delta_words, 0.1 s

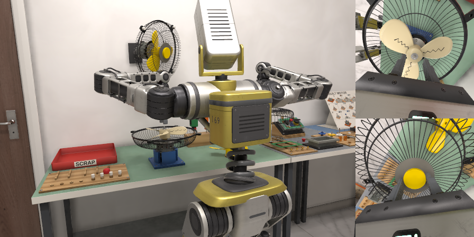R 444 170 1308, 0 100 0, -95 0 32, 54. L -74 197 1184, 0 100 -1, -37 1 93, 45. Base. Camera 407, -1 16 99, 100 4 0

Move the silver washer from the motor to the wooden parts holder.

R up 1 close 10 L down 4 B500500500
